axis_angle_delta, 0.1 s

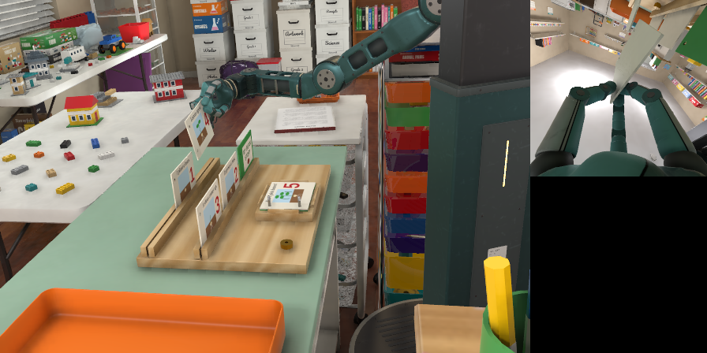R 286 549 966, -91 42 4, -41 -90 18, 3, tips 0 -13 153, 6 4 153, -7 4 153. Base. Camera -1093 686 1340, 90 -18 -39, -23 -97 -8

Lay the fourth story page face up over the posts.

position: 0.0 0.0 0.3; gripper: 0.0; thumb: 0.0 1.0 -0.6; index: -1.2 -0.7 -0.8; middle: 1.4 -0.8 -0.9
base: 0.0 0.0 0.0
